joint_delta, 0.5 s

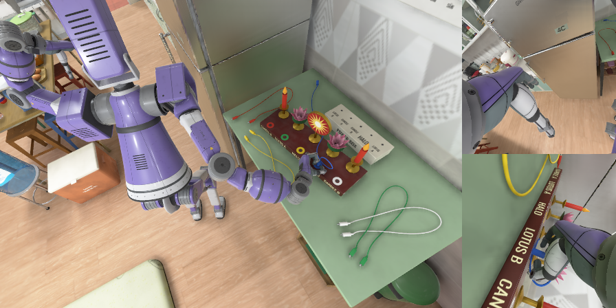R joints -38 17 75 54 -24 65 0, -137 -704 51, 26 -89 -37, 96 27 0, 19, tips 17 23 106, 17 71 107, 7 44 74, -10 41 66. L joints 127 67 -22 130 124 -111 42, 267 217 429, 0 0 -100, -82 57 0, 96, tips 15 12 123, 21 -106 124, 4 -106 125, -13 -107 122. Torso joints 394. Base. Camera -556 -434 924, 51 11 -85, -8 -98 -17

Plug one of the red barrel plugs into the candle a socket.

R488380508727472295574501t500499500i500501500m500500500r500500500 L500499500500500500500500 B500500500
